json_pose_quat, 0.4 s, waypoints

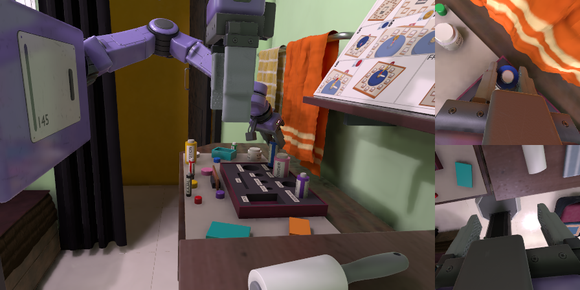R 390 -167 297, 0 0 -100, 0 -100 0, 94. L 647 342 125, 54 39 -75, 59 -81 0, 34. Base. Camera 331 -499 333, 14 96 -25, 99 -14 4
{"right": {"position": [0.390, -0.167, 0.297], "rotation": [0.001, -1.000, -0.001, 0.000], "gripper": 0.094}, "left": {"position": [0.647, 0.342, 0.125], "rotation": [0.109, -0.889, -0.288, -0.338], "gripper": 0.034}, "base": [0.000, 0.000, 0.000]}

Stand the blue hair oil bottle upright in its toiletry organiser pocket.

{"left": {"position": [0.646, 0.340, 0.119], "rotation": [0.113, -0.888, -0.286, -0.342], "gripper": 0.029}}
